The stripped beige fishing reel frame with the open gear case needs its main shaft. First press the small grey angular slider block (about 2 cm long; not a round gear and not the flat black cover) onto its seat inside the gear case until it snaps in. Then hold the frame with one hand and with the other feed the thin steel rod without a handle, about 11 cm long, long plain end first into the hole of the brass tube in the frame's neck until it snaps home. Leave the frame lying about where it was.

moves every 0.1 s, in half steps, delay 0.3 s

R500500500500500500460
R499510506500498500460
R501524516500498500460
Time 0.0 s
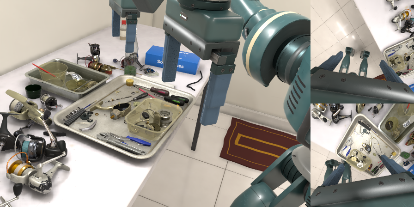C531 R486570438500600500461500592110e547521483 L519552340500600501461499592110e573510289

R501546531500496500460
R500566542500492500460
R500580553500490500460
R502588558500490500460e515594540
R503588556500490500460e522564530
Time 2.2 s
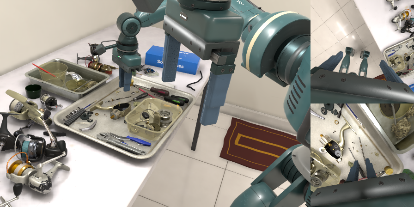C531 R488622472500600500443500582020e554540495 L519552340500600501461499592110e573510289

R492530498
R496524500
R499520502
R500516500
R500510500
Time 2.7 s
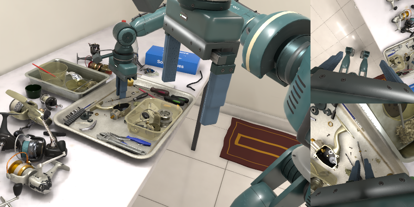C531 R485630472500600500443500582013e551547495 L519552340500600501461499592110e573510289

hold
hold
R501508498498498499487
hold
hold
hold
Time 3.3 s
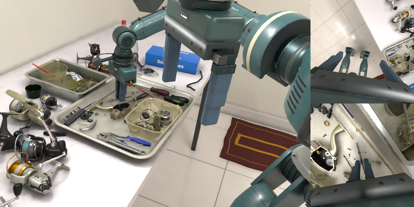C531 R485633472500600500443500582013e550548495 L519552340500600501461499592110e573510289

hold
hold
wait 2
R503492499 L492518507514502504460
R503470499 L483538514527502508460
R499438497 L473564521546504515460
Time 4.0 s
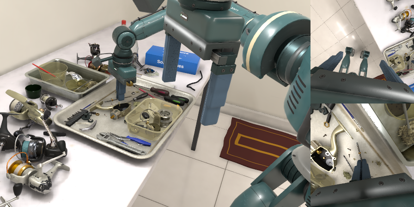C531 R485633473500600500443500582002e550548495 L519552340500600501461499592110e573510289

R501418489500496500500 L467580529559506520460
R502416468502488501500 L463592532569506523460
R504426443503476499500 L460594534574506525460e510628416
R507452417501466498500 L460594534576506526460
R508476402501460498500 L461592533574506525460
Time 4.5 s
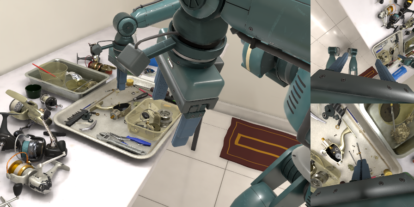C531 R485620471500600500441500581002e553543495 L513566345489593535466463587077e572522276

R506488401500460500500 L464588530572508524468
R504492405500462500500 L466582526571506524500e516684503
R505492412500466500500 L469572523562504522500e517664525
R504492418500468500500 L474564523553504518500
R505492423500468500500e452550456 L477556527547504517500e514646575
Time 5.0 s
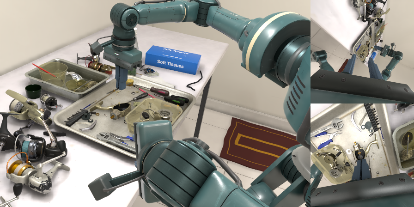C531 R486610448500600501419500558002e547555494 L503589353478547585484412545032e575561261

R504492414500466500500e447524452 L478544538538504513500e511638600
R505492403500462500500e441512446 L481532551526502510500e505614613
R506492395500458500500e438504438 L485516548514500504500e497564582
R508490396500458500500e439494437 L490506537e493524543
R508488396500458500500e442486434 L493498519
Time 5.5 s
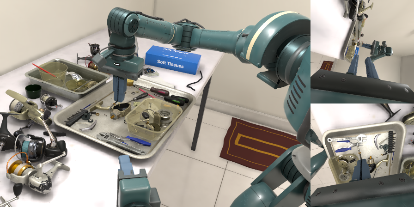C531 R487608426500600501405500531002e534575483 L496603361477504597499400504023e578600276

R506490397500458500500e445476433 L498500508
R505490403500462500500e452472436
R505492417500468500500e461468442
R504494438498476499500e474472457
R503496460500484500500e483474475
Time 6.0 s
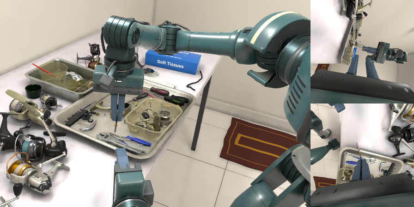C531 R489606398500600502400500493002e518573465 L494604367477500597500400500023e577609288

R502498481
R501500494500498500500
hold
hold
hold
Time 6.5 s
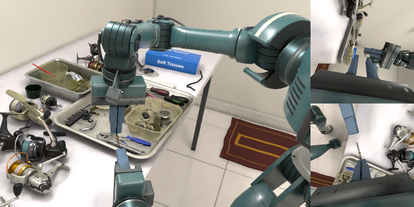C531 R490605387500600502403500478002e511566455 L494604367477500597500400500023e577609288

L499492511500500500492
L497486521502500501500
L495486526
L493492525
L493496525
L495498526
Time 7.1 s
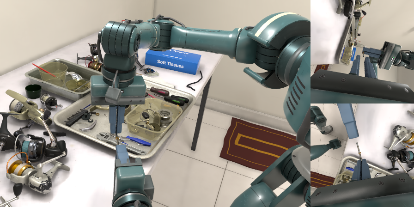C531 R490605387500600502403500478002e511567455 L494602370477499597500400499015e576609289

L495500524
L495502520
L496502514
hold
hold
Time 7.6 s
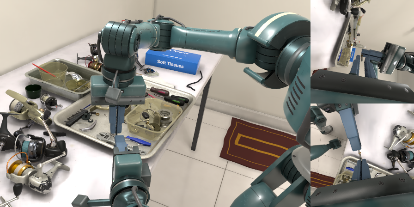C531 R490605387500600502403500478002e511567455 L492602376477499597500400499015e574608293

L501500498500502500486
hold
L500498500
hold
hold
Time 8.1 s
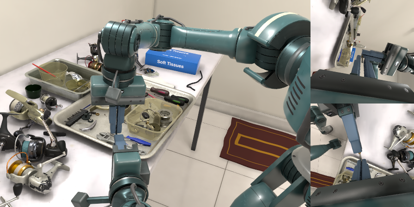C531 R490605387500600502403500478002e511567455 L492602377478499597500400499007e573608294

hold
R500500500500500500512
hold
hold
hold
hold
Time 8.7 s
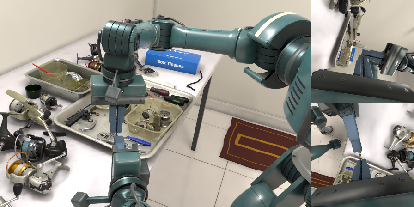C531 R490604387500600501403500478007e511567456 L492602377478499598500400499003e573608294

hold
R499486502500500500526e500482504
R498472510e502472510
R492476536e512478527
R487492562e524490548
R481504584e533494562
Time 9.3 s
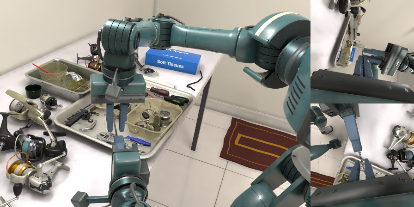C531 R489603387500600501403500478019e511565456 L492602377478499598500400499003e573608294

R480510592500504500500e542496568
R483522595501518498500
R487532595502530496500
R493546592503544495500
R495552588501552494500
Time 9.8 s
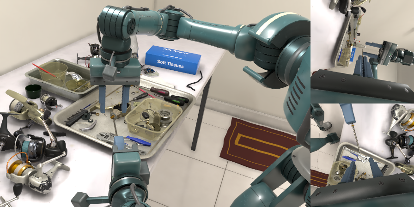C531 R485602405500600501402500480040e518562468 L492602377478499598500400499003e573608294

R498554585501554494500
R499554583501554494500
R498550576503550495500
R498542567503544495500
R499530550502532496500
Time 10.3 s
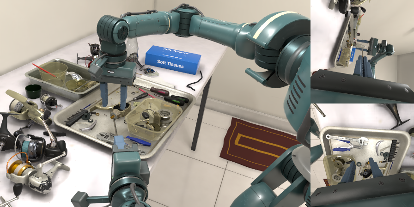C531 R484614429506600501403505522040e531563482 L492602377478499598500400499003e573608294

R500520533501520498500
R500510515501510498500
hold
hold
hold
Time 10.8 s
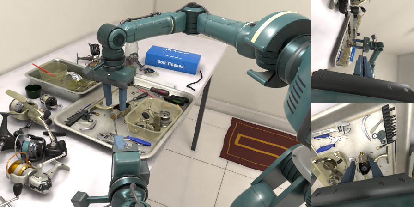C531 R484623443509600500414508550040e538562488 L492602377478499598500400499003e573608294

hold
R500512496
R499524493498502499500
R498532495
R501530498
R503526499
R503522499
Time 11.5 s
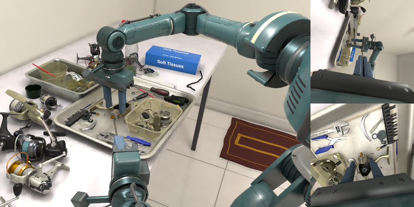C531 R484625442510599500415509551040e537562488 L492602377478499598500400499003e573608294

hold
R501504498
hold
R500500500500500500460
hold
